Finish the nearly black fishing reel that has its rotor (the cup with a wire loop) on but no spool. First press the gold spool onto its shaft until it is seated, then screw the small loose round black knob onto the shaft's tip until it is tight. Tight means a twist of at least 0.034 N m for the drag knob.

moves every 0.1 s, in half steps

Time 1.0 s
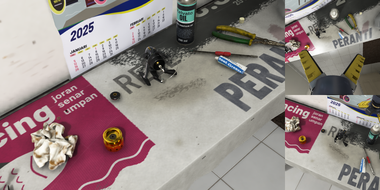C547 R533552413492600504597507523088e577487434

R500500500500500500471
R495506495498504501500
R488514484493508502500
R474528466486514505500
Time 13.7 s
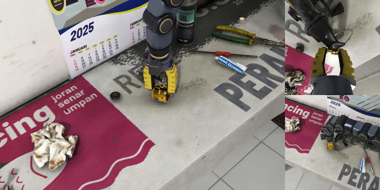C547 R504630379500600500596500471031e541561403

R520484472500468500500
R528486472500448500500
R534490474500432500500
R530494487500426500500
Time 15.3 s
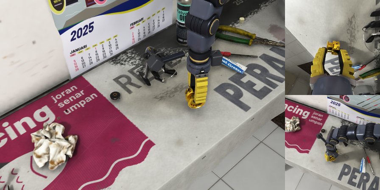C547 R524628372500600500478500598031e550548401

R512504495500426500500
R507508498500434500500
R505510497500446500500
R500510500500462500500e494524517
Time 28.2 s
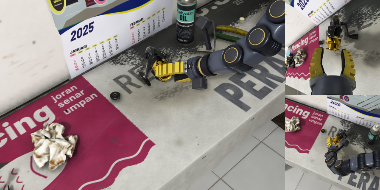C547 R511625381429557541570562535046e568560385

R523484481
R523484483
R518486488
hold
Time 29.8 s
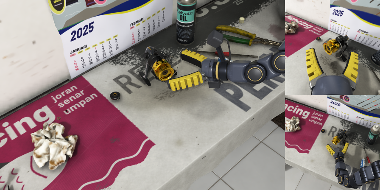C547 R514626386408521535534493594073e577572384

R474506514527490501500
R481504510512496501500
R490502506
hold
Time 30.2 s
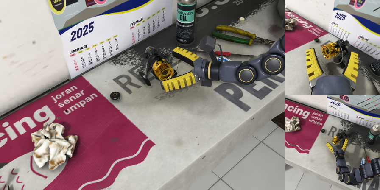C547 R510626388407517533531485594073e574575386

hold
R491502504
R482506508
R474508512
R472508511
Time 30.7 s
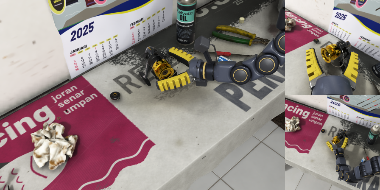C547 R507627389407517533531486594073e571576388

R477504509
R487502503
hold
hold
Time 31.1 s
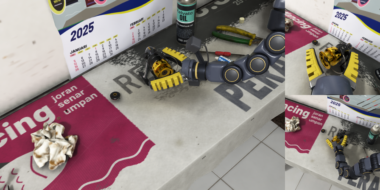C547 R504628391407517533531486594073e568577389

hold
R500500500500500500469
hold
hold
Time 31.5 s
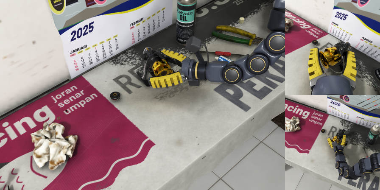C547 R504628391407517533531486594062e568577389

hold
hold
hold
hold
hold
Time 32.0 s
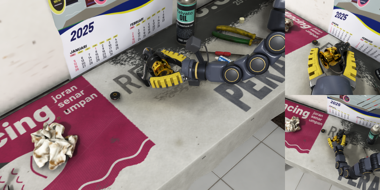C547 R504628391407517533531486594061e568577389

hold
hold
hold
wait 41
R500498500500496500500
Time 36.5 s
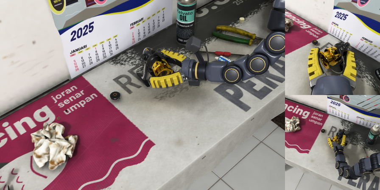C547 R504628391407517533530486594061e568577389

R504498501500492500500
R508498500500486500500
R511500499500480500500
R511500497500476500500
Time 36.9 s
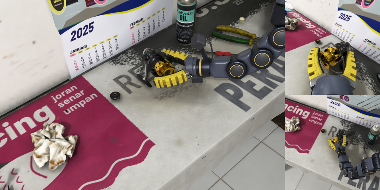C547 R505628390404517521519486597061e570575391

R513498497500474500500
R515498500500472500500
R513498499500472500500
R513500499500476500500
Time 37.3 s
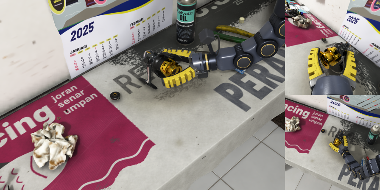C547 R509628390402517501498486599061e573574394

R512500501500478500500
R508500500500484500500
R504498499500490500500
hold
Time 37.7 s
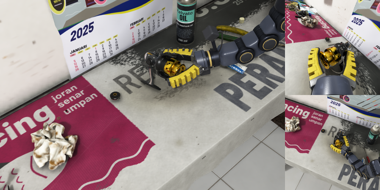C547 R510628390402517490488486598061e575573397

R500500500502498501500
hold
hold
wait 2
R500498500500500500510
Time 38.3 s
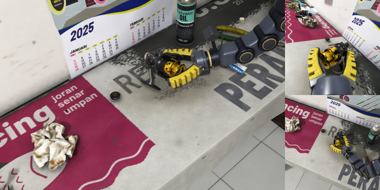C547 R510628390402517490487485598061e575574397

R502498501500500500504
hold
R508500500
R518498501
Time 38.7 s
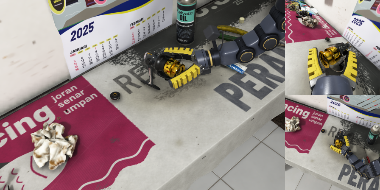C547 R511627390402517490487485598066e576573397

R534494503e536496480
R548492506
R548492504
R536494505
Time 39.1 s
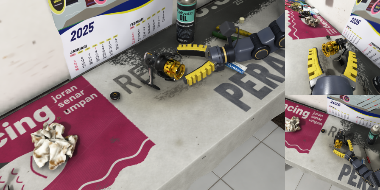C547 R520626391402518490487485598066e586572393

R520496503
hold
hold
hold
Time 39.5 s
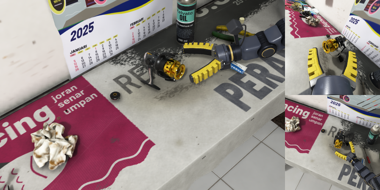C547 R523626391402518490487485598066e590572393

R510500492493504494461
R519500484487510486500
R523498475479522478500
R524498471471530468500
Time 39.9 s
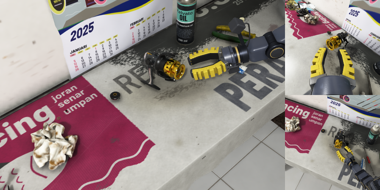C547 R526625387404529498498499600029e592567390

R516498471464536462500
R505500474465540460500
R496500476466544462500
R490502481468546465500
